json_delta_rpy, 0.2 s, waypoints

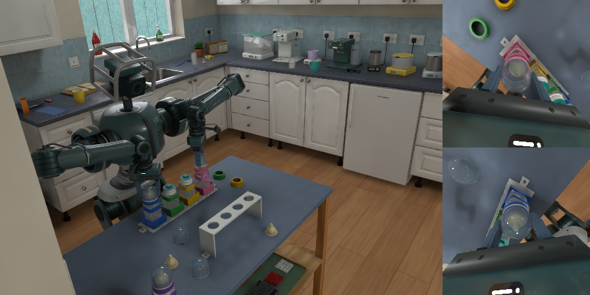R 280 -140 141, -6 8 -99, -76 -65 -1, 58. L 276 145 158, 1 0 -100, 53 -85 0, 55. Base. Camera 1285 -835 867, -61 67 -42, 76 65 -6

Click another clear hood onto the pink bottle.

{"right": {"position": {"x": -0.1, "y": -0.9, "z": -13.1}, "rotation": {"roll": -0.4, "pitch": 0.1, "yaw": 0.5}, "grip": 0.44}, "left": {"position": {"x": 1.1, "y": -0.1, "z": -9.4}, "rotation": {"roll": 0.1, "pitch": 0.0, "yaw": 0.0}, "grip": 0.46}, "base": {"forward": -0.1, "left": 0.0, "turn_left": 0.0}}
